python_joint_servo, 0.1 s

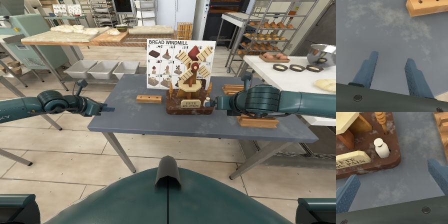R joints 99 64 -106 134 -137 69 81, 470 -229 126, 71 0 -71, 0 -100 0, 108. L joints 105 75 -124 112 -105 26 15, 513 297 67, 62 -35 -70, -50 -86 -1, 44. Torso joints 383. Base. Head 0 46. Camera 110 0 452, 69 0 -72, 0 -100 0
right.servo_j([1.734, 1.125, -1.852, 2.343, -2.395, 1.212, 1.413])
right.gripper.move(0.108)
left.servo_j([1.832, 1.309, -2.156, 1.961, -1.840, 0.459, 0.258])
left.gripper.move(0.044)
torso.move(0.383)
base.move(0.000, 0.000, 0.000)
head.move(0.000, 0.803)

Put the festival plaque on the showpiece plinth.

finish()
